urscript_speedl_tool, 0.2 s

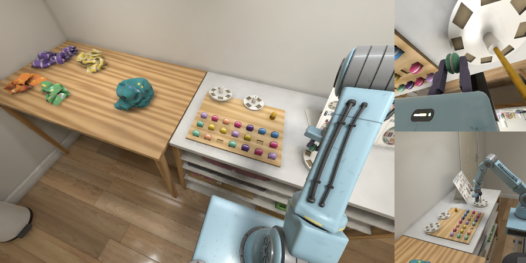R 515 628 355, 0 100 -1, 82 -1 -57, 24. Base. Camera 712, 0 82 57, 100 0 0

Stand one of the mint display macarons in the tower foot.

speedl(in_tool([-0.001, 0.001, 0.007, 0.00, 0.00, 0.00]), a=5)
rq_move(191)
set_base([0.000, 0.000, 0.00])
